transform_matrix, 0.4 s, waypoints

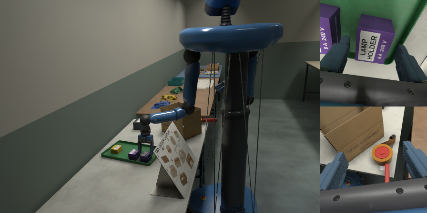R 411 -138 325, 18 87 -45, 98 -19 2, 94. L 1 595 61, -14 10 -99, -59 -81 0, 77. Base. Camera -1455 800 850, 93 -21 -30, -24 -97 -7
right matrix: 0.065 0.982 0.178 0.411 0.446 -0.188 0.875 -0.138 0.892 0.023 -0.451 0.325; gripper: 0.094
left matrix: 0.797 -0.588 -0.142 0.001 -0.580 -0.809 0.097 0.595 -0.172 0.005 -0.985 0.061; gripper: 0.077
base: 0.000 0.000 0.000

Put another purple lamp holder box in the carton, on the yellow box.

right matrix: 0.065 0.982 0.178 0.411 0.447 -0.188 0.875 -0.138 0.892 0.023 -0.451 0.325
left matrix: 0.796 -0.588 -0.142 0.002 -0.579 -0.809 0.099 0.595 -0.173 0.004 -0.985 0.049
